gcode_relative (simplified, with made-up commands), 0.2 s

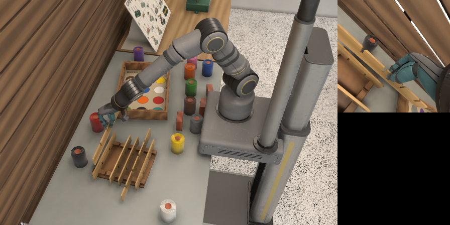R 524 183 915, 0 0 -100, 100 -4 0, 1, tips 12 31 105, 18 45 105, 3 45 105. Base. Camera 137 1010 1878, 13 -69 -71, -98 -19 0

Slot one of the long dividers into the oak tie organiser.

G91 G1 X26.0 Y-50.4 Z3.8 A0.0 B0.1 C1.5 S0.4
